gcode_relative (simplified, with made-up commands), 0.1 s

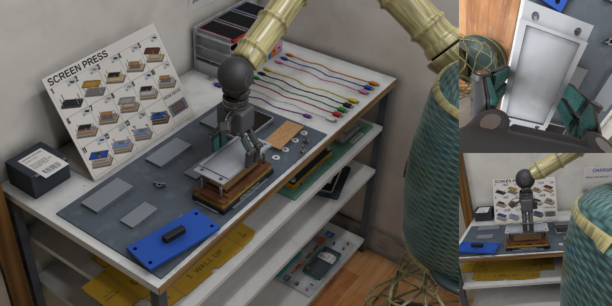R 617 101 108, 0 0 -100, 97 -24 0, 95. Base. Camera 80 1346 1107, 33 -74 -59, -91 -40 0

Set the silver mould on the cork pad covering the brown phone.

G91 G1 X-0.4 Y-0.3 Z-2.5 A0.0 B0.0 C0.0 S84.9
